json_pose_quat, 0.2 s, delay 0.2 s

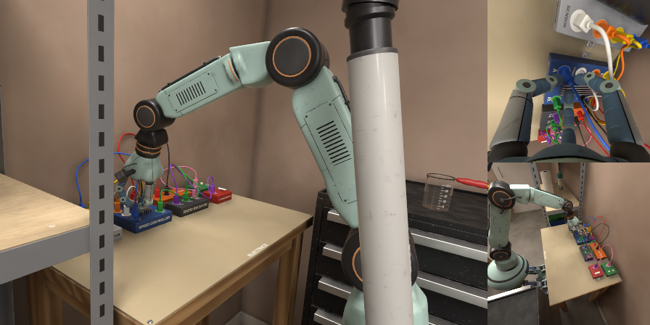R 549 55 71, 31 -6 -95, 92 -24 32, 22, tips 0 -19 146, 17 10 146, -17 10 147. Base. Camera -112 595 356, 53 -83 -19, -83 -55 8
{"arm": {"position": [0.549, 0.055, 0.071], "rotation": [0.122, 0.780, 0.604, 0.104], "gripper": 0.022, "thumb": [0.000, -0.019, 0.146], "index": [0.017, 0.010, 0.146], "middle": [-0.017, 0.010, 0.147]}, "base": [0.000, 0.000, 0.000]}

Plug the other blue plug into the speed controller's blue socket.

{"arm": {"position": [0.554, 0.056, 0.075], "rotation": [0.022, 0.788, 0.613, 0.040], "gripper": 0.008, "thumb": [0.000, -0.011, 0.146], "index": [0.010, 0.005, 0.147], "middle": [-0.010, 0.005, 0.147]}}
